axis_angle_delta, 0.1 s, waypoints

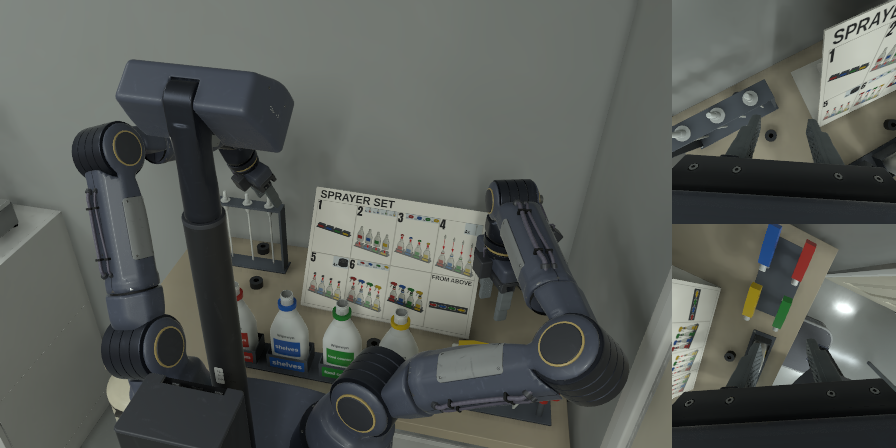R 299 -378 1138, 0 0 -100, -89 -46 0, 52. L 579 156 1119, 36 -24 -90, -54 -84 0, 54. Base. Camera -577 -304 1891, 80 20 -57, 24 -97 -1

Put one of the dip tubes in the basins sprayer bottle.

right position: -0.1 0.0 0.0; rotation: -0.37 0.15 -0.92 0.4
left position: 3.5 2.7 -0.6; rotation: -0.36 -0.79 0.49 0.8
base: 0.0 0.0 0.0
